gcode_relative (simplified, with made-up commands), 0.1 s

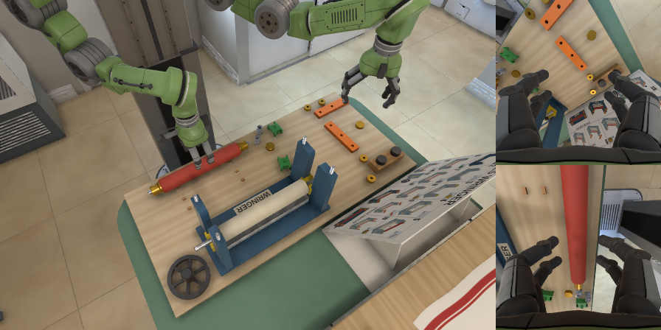R 334 -62 97, 0 0 -100, -100 -1 0, 58, tips 18 -37 146, 18 37 146, -18 37 147, -18 -36 146. L 491 394 213, 0 -1 -100, 66 75 0, 89, tips 18 52 146, 18 -53 147, -18 -52 146, -18 53 147. Base. Camera 851 -181 800, -48 26 -83, 51 86 -3

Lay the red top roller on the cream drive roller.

T1 G91 G1 X1.4 Y-0.1 Z-7.0 A0.0 B0.1 C-0.5 S58.3
T2 G91 G1 X0.0 Y0.0 Z0.0 A0.0 B0.0 C0.0 S89.5
